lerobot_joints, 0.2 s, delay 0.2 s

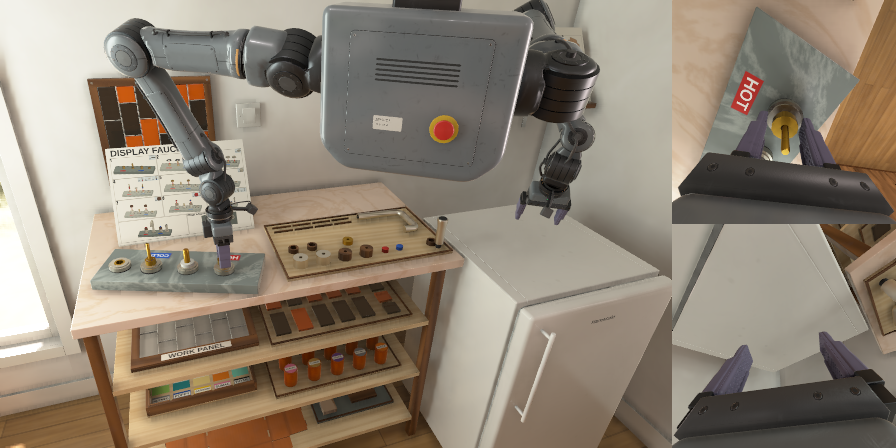R joints 107 -7 146 127 44 -41 162, 389 -359 188, 47 0 -88, 0 100 0, 94. L joints 32 97 -107 121 -17 -23 -142, 99 470 72, 0 0 -100, -84 -55 0, 45. Torso joints 614. Base. Camera -861 -42 766, 86 18 -48, 23 -97 4
{"right_j1.pos": 106.6, "right_j2.pos": -7.3, "right_j3.pos": 146.0, "right_j4.pos": 127.2, "right_j5.pos": 44.3, "right_j6.pos": -40.8, "right_j7.pos": 162.2, "right_grip.pos": 100, "left_j1.pos": 32.1, "left_j2.pos": 97.4, "left_j3.pos": -106.6, "left_j4.pos": 120.8, "left_j5.pos": -17.0, "left_j6.pos": -23.4, "left_j7.pos": -142.0, "left_grip.pos": 48, "t1.pos": 614.0, "forward.pos": 0.0, "left.pos": 0.0, "turn_left.pos": 0.0}

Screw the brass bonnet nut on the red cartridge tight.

{"right_j1.pos": 106.0, "right_j2.pos": -7.2, "right_j3.pos": 146.2, "right_j4.pos": 126.7, "right_j5.pos": 44.0, "right_j6.pos": -41.2, "right_j7.pos": 162.5, "right_grip.pos": 100, "left_j1.pos": 36.1, "left_j2.pos": 96.9, "left_j3.pos": -110.7, "left_j4.pos": 120.2, "left_j5.pos": -17.0, "left_j6.pos": -23.4, "left_j7.pos": -91.5, "left_grip.pos": 48, "t1.pos": 618.1, "forward.pos": 0.0, "left.pos": 0.1, "turn_left.pos": 0.0}
